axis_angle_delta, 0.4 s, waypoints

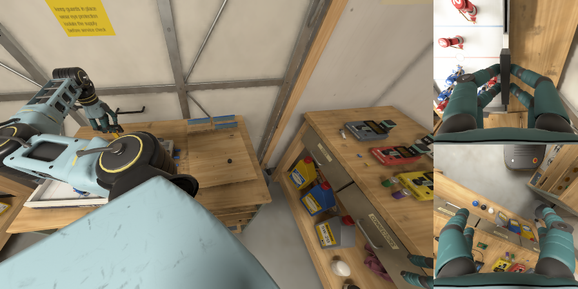R 357 -201 290, 0 0 -100, 0 100 0, 112, tips 19 -66 131, 19 66 131, -19 66 131, -19 -66 131. L -3 725 156, 0 0 -100, 56 83 0, 7, tips 19 11 130, 19 -12 130, -19 -12 130, -19 11 130. Base. Head 53 50. Camera 96 64 602, 38 52 -77, 80 -60 0

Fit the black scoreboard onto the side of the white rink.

right position: 0.0 0.0 0.0; rotation: 0.37 0.93 -0.07 0.1
left position: 0.2 0.0 -0.8; rotation: 0.54 0.84 -0.01 0.7; gripper: 0.0; thumb: 0.0 -2.2 -1.3; index: 0.0 3.4 -2.2; middle: 0.0 3.6 -2.5; ring: 0.0 -3.5 -2.4
base: 0.0 0.0 0.0
head: -0.2 0.0
